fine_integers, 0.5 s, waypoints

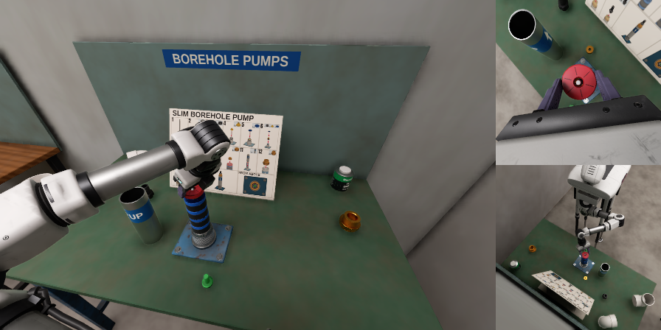R 649 205 270, 29 41 -86, 82 -58 0, 62. Base. Head 5 36. Camera 257 8 647, 80 7 -59, 9 -100 0
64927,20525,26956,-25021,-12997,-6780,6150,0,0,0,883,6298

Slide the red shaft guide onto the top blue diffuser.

64923,20508,24954,-25038,-12967,-6782,5274,-3,8,0,878,6298
